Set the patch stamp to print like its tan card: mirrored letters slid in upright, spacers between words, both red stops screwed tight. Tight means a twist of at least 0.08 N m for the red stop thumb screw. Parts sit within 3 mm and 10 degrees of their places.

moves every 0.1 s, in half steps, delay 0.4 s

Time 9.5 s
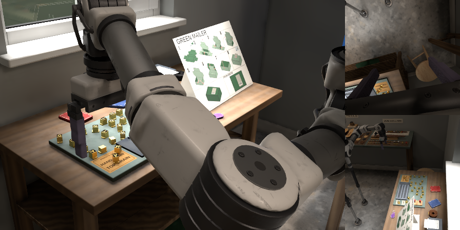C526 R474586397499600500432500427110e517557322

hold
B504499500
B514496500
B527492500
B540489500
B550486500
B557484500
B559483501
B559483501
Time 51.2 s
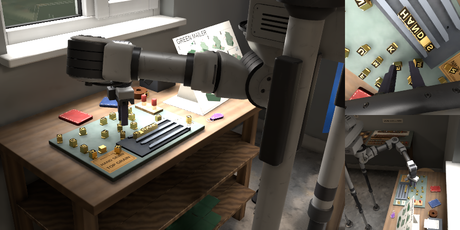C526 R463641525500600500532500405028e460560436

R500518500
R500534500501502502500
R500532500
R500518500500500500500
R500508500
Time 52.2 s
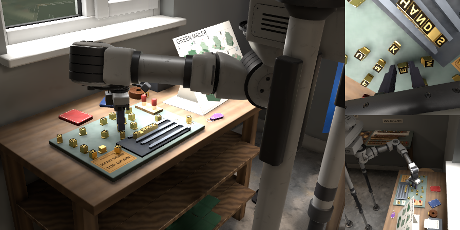C526 R461647527499600500524500403028e460564440

hold
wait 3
R501486498500492500500
R503462495500480500500
R503458491500454500500
R506478484500420500500
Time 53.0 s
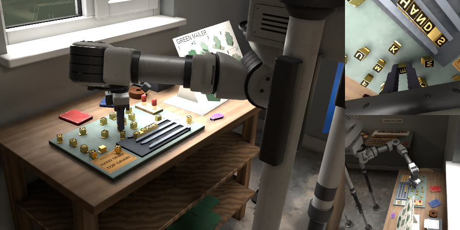C526 R461647527499600500524500403017e460564440

R508496479500398500500
R508500477500390500500
R510498476500390500500e500500479
R510500478500390500500e500500479
R508500479500390500500
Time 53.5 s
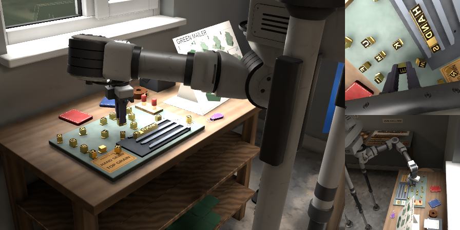C526 R463641525499600500556501417017e460560437

R508500479500390500500
R510500476500388500500
R510500476500388500500
R508500477500390500500
R508500479500390500500
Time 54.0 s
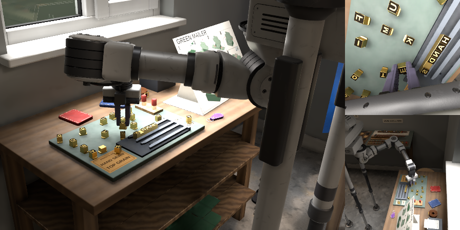C526 R465641519499600500600501504017e460558432

R510500478500390500500
R510500478500390500500
R508500477500388500500e503494476
R508500477500388500500e503496476
R508500479500396500500e503496482
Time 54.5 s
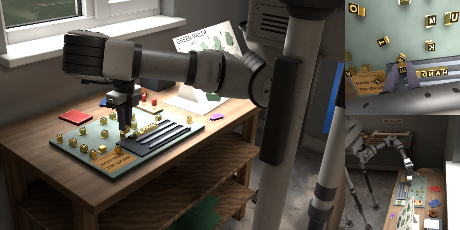C526 R467641513499600500548500588017e461555426

R507498483500410500500
R507508488500434500500
R504522493500460500500
R501528496499480498500
R499522498
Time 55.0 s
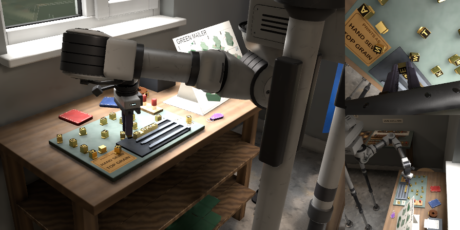C526 R470641507499600501451499587017e462554421

R500512500
hold
R500504500
hold
hold
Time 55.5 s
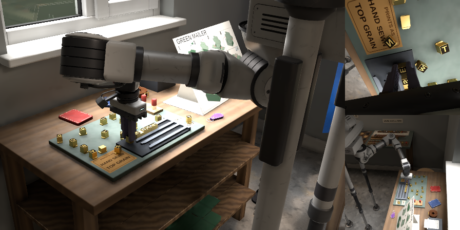C526 R470646505500600500424500565017e462555420

R510504512
R520502523
R526502530
R523500529
R516500518
hold
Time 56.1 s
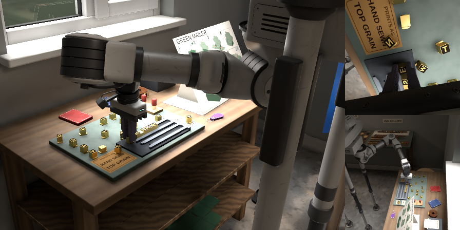C526 R471646506500600500424499565017e462556421

hold
hold
R500502500501500502510
R500502500501500502508
R500502500500500500500
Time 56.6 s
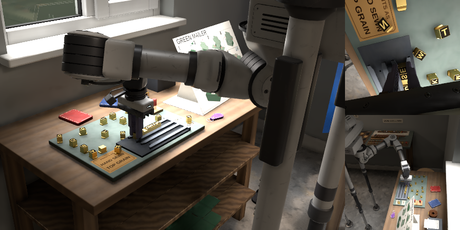C526 R475646511500600500424500565017e461556427

hold
hold
hold
R500490500500502500500
R498472501500504500500
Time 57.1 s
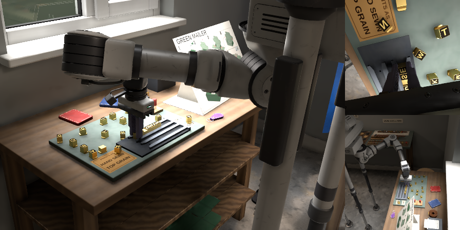C526 R475646511499600501424499565023e461556427

R490468503500520500500
R479482506500544500500
R469496509500566500500
R462500513500582500500
R464500513500580500500
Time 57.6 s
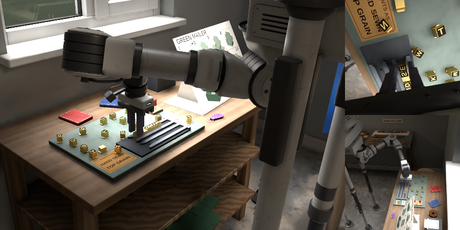C526 R475642511499600501426499567025e461555427

R471500509500562500500
R483500505500538500500
R492500502500516500500
hold
hold
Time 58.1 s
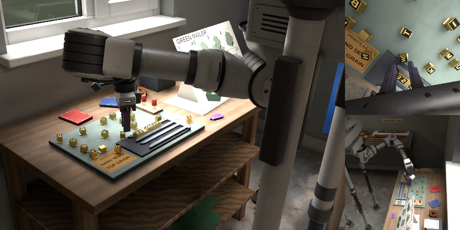C526 R466641514499600500484499599025e461555427

R500518500
R500534500500498500500
R500532500
R500518500
R500508500
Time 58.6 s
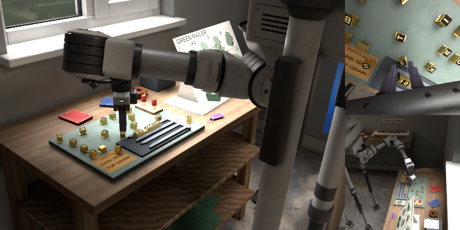C526 R465641514499600500491499600025e461555428

hold
hold
hold
R500500500500500500475
hold
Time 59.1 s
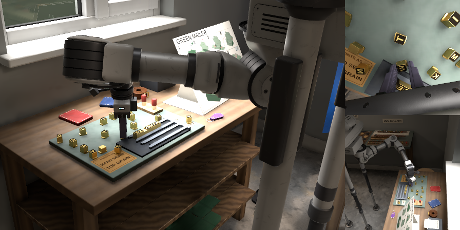C526 R465647514500600500491500600025e460559429

hold
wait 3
R499486498500506500500
R501464498500518500500
R505458494500544500500
R507476489500576500500
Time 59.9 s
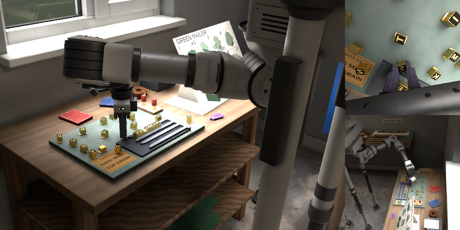C526 R465647514500600500491500600017e460559429

R507494488500596500500
R507500488500602500500
R508500485500604500500
R508500485500604500500
R509500487500604500500
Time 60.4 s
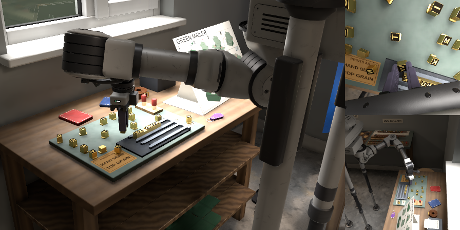C526 R466641513499600500532500595017e461555426

R509500487500602500500
R509500487500602500500
R509500487500604500500
R507500488500598500500e501506483
R507500488500584500500
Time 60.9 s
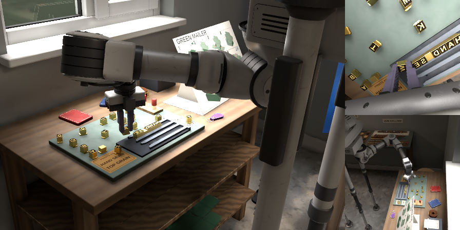C526 R468641509499600500596501528017e462555422

R506508492500562500500
R503522495500538500500
R501528498500518500500
R500522500500506500500
R500512500
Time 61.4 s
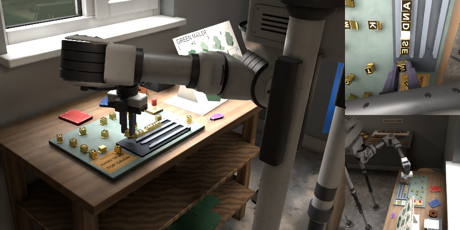C526 R470641506499600501587501450017e462556419

hold
R500504500
hold
hold
R510504512
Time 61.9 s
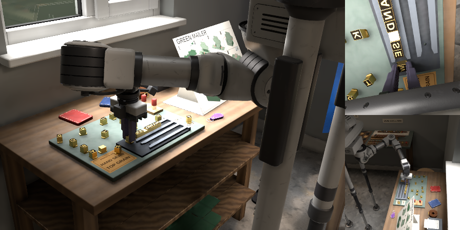C526 R471646505499600501576501435017e462559419

R520502523
R526502530
R523502529500500500500
R516502518
hold
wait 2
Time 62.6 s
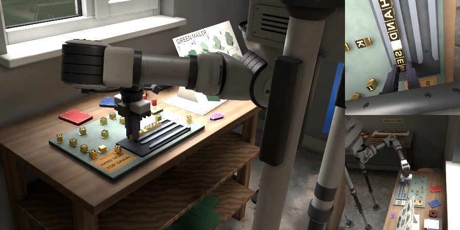C526 R474646510499600501576501435017e461559425

R500502500500500500511
hold
hold
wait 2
R500500500
R499486496500506500500
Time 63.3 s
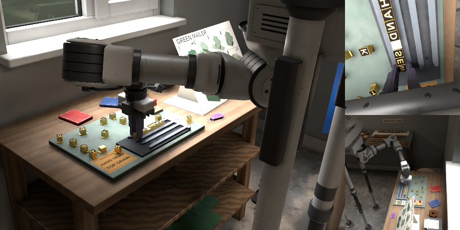C526 R476646511499600501576501435017e461559426

R492462488500520500500
R481458472500546500500
R467478453500578500500
R459496441500598500500
R456500438500606500500
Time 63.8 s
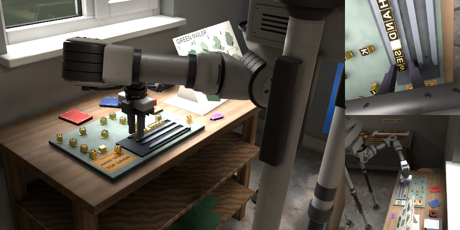C526 R475642510499600501572501430028e461557424

R461504447500594500500
R471510461500570500500
R482510476498544501500
R493506490498520501500
hold
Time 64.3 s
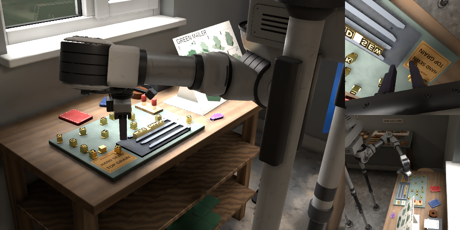C526 R466639497499600501505501400028e464554411

R500500500
hold
R500508500
R500526500
R500534500
R500526500
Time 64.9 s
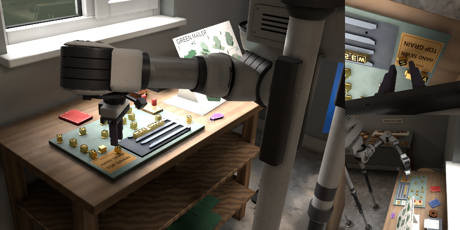C526 R463641493499600500477500403028e465555406

R500514500
hold
hold
hold
R500500500500502500472
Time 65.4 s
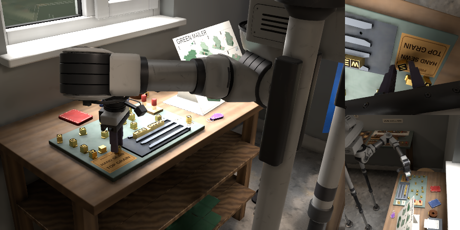C526 R463647493499600500477500403028e465558407

hold
hold
hold
hold
hold
R501486502500492500500
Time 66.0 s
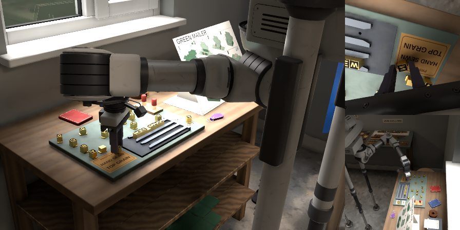C526 R463647493499600500477500403025e464558407

R504462505500482500500e503488495
R511458516500460500500
R518478526500432500500
R521496535500414500500
R522500537500408500500
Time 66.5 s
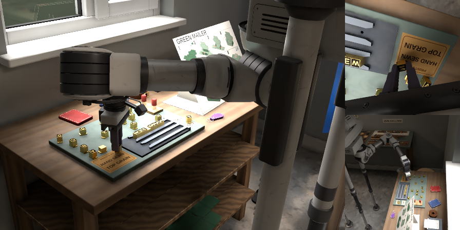C526 R463645493499600500481500402017e465558407

R520500534502412499500
R519500528502424499500
R515508521500444500500
R508522514500466500500
R502528508500484500500
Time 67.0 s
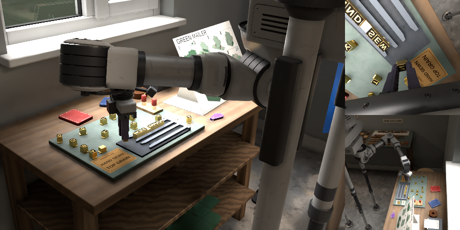C526 R468641502499600501554501416017e463556415

R501522502500494500500
R500512500
hold
hold
R510504512
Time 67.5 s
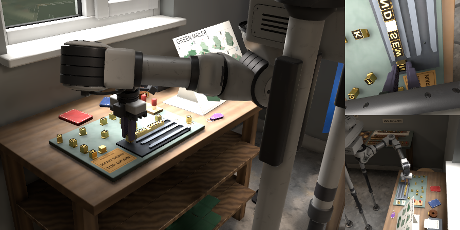C526 R470645505499600500576501435017e462558419

R520504523
R526504530
R528504531
R528504531
R526504530
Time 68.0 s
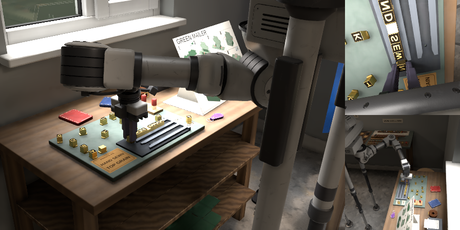C526 R472646507499600500576501435017e461559420

R519502521
R512502513
R507502508
hold
hold
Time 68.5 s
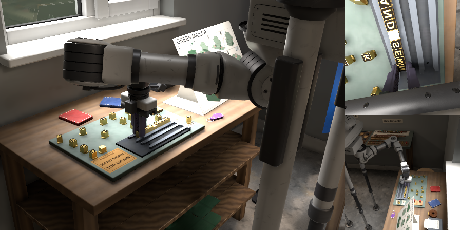C526 R478646514499600500576501435017e460560429

R502502501502500499511
hold
hold
hold
R501500502
hold
